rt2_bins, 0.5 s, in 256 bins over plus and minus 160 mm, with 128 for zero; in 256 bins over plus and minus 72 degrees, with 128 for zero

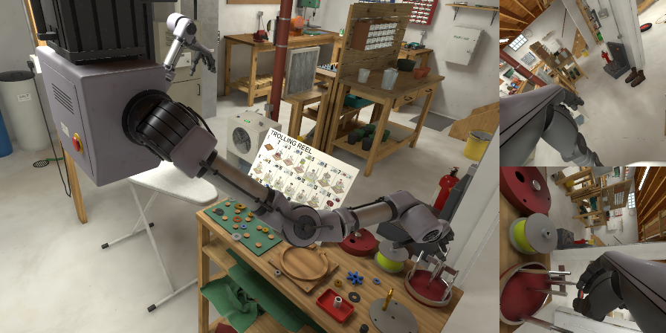R 636 -672 149, 34 -57 -75, 86 50 0, 15, tips 15 32 124, 22 62 125, 5 63 125, -11 40 65, -27 38 59. L 592 425 415, 0 0 -100, -100 0 0, 96, tips 15 12 123, 26 -105 124, 5 -106 125, -16 -106 122, -40 -102 103. Base. Camera -272 -761 805, 62 60 -51, 73 -68 7

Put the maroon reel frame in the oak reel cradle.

0 128 127 111 127 127 128 207 128 126 129 128 128 128 128 128 128 128 128 129 128 128 129 128 128 128 128 128 128 0 128 128 128 128 128 128 128 128 128 128 128 128 128 128 128 128 128 128
